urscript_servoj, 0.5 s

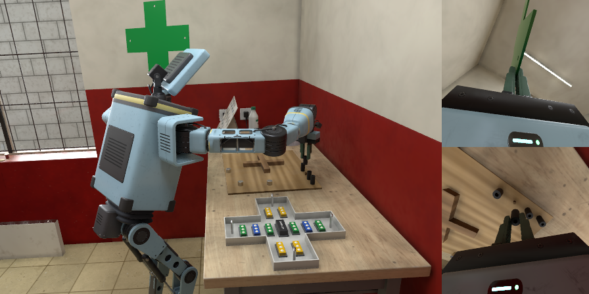R joints 108 54 -75 71 -96 100 8, 573 -447 107, 0 -1 -100, 15 -99 1, 19. L joints 53 -11 25 137 -58 24 132, 345 343 477, 7 3 100, -87 -49 8, 4. Torso joints 440. Base. Camera -624 -1240 635, 62 72 -32, 75 -66 -5
servoj([1.8931, 0.9389, -1.3144, 1.2405, -1.6830, 1.7426, 0.1373]) # right
rq_move(212) # right
servoj([0.9291, -0.1856, 0.4317, 2.3981, -1.0207, 0.4160, 2.3052]) # left
rq_move(246) # left
set_torso([0.440])
set_base([0.000, 0.000, 0.0000])

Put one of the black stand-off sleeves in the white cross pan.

servoj([1.8633, 1.2468, -1.2520, 1.6586, -1.5937, 1.7951, 0.4174]) # right
rq_move(255) # right
servoj([0.9305, -0.1787, 0.4302, 2.3983, -1.0229, 0.4127, 2.3096]) # left
rq_move(254) # left
set_base([0.000, 0.000, 0.0003])
